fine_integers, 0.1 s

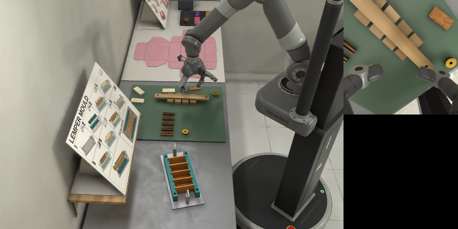R 475 217 113, -1 -2 -100, -14 -99 2, 55, tips 0 -40 163, 30 125 157, 0 38 166, -30 124 157. Base. Camera -472 1307 1269, 52 -52 -68, -72 -70 -2
47546,21659,11280,31166,-2126,-60,5471,0,-4010,16338,3034,12465,15663,0,3791,16552,-3034,12445,15678,0,0,0

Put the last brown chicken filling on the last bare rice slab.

50997,16772,10068,30516,-6711,-101,5508,0,-3982,16357,3034,12387,15750,0,3754,16588,-3034,12411,15736,13,3,2
